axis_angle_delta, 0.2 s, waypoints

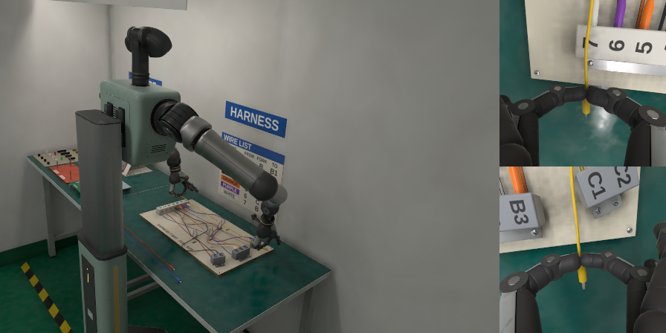R 471 -313 52, 14 19 -97, 99 -1 14, 0, tips 0 -11 129, 23 82 143, 0 4 131, -23 82 143. L 469 319 54, 12 -19 -97, -99 -1 -12, 0, tips 0 12 129, 23 -93 136, 0 -4 131, -23 -93 137. Base. Camera -666 -1316 977, 67 66 -34, 72 -68 9

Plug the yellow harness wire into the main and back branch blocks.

right position: -0.1 0.8 0.2; rotation: -0.03 -1.00 0.00 1.3; thumb: 0.0 1.8 -1.3; index: 0.0 -0.2 0.2; middle: 0.0 -2.8 -2.6; ring: 0.0 -0.3 0.2
left position: -0.1 -0.9 0.1; rotation: -0.03 -1.00 0.00 2.0; thumb: 0.0 -0.3 -0.2; index: 0.0 0.0 0.0; middle: 0.0 0.6 -0.4; ring: 0.0 -0.4 -0.4
